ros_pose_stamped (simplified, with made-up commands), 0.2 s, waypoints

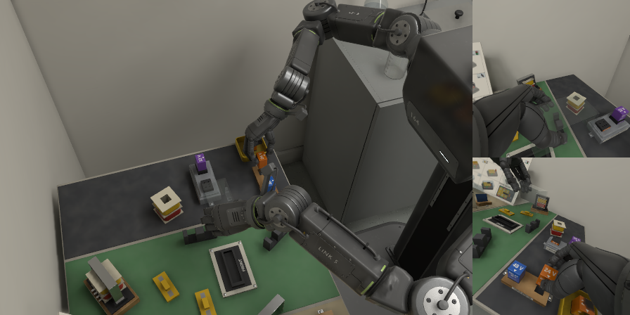R 447 -188 73, 1 36 -93, 100 -3 0, 16, tips 13 26 104, 19 55 105, 6 55 105, -8 34 50, -18 33 45. L 604 -20 157, -2 -60 -80, -100 3 0, 48, tips 12 -9 104, 17 -69 105, 3 -69 105, -11 -69 102, -24 -69 92. Base. Camera 750 526 1048, -19 -59 -78, -95 32 -1
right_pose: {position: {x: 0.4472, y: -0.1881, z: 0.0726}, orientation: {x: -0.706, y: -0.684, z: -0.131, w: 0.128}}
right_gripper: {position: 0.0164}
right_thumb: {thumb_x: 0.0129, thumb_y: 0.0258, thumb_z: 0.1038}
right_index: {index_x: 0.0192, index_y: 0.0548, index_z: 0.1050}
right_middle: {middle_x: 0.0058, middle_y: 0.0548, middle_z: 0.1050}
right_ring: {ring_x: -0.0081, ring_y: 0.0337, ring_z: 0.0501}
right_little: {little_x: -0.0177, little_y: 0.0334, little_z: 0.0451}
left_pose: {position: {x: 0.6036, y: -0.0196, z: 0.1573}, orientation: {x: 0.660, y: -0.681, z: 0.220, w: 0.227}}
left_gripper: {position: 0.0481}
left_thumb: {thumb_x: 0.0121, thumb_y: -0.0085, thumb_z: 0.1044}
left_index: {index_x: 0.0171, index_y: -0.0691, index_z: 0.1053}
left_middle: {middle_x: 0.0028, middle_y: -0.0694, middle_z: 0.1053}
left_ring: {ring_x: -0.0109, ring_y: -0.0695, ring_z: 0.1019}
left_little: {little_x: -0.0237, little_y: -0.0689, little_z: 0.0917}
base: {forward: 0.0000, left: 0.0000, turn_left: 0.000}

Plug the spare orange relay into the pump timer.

right_pose: {position: {x: 0.4844, y: -0.1847, z: 0.1064}, orientation: {x: -0.706, y: -0.685, z: -0.130, w: 0.128}}
right_gripper: {position: 0.0018}
right_thumb: {thumb_x: 0.0154, thumb_y: 0.0489, thumb_z: 0.0940}
right_index: {index_x: 0.0177, index_y: 0.0414, index_z: 0.1004}
right_middle: {middle_x: 0.0050, middle_y: 0.0424, middle_z: 0.0994}
right_ring: {ring_x: -0.0081, ring_y: 0.0338, ring_z: 0.0488}
right_little: {little_x: -0.0174, little_y: 0.0333, little_z: 0.0439}
left_pose: {position: {x: 0.6035, y: -0.0196, z: 0.1575}, orientation: {x: 0.660, y: -0.681, z: 0.219, w: 0.227}}
left_gripper: {position: 0.0331}
left_thumb: {thumb_x: 0.0122, thumb_y: -0.0487, thumb_z: 0.0923}
left_index: {index_x: 0.0166, index_y: -0.0470, index_z: 0.1004}
left_middle: {middle_x: 0.0033, middle_y: -0.0587, middle_z: 0.1026}
left_ring: {ring_x: -0.0106, ring_y: -0.0649, ring_z: 0.1016}
left_little: {little_x: -0.0229, little_y: -0.0656, little_z: 0.0918}
base: {forward: -0.0001, left: 0.0000, turn_left: 0.000}
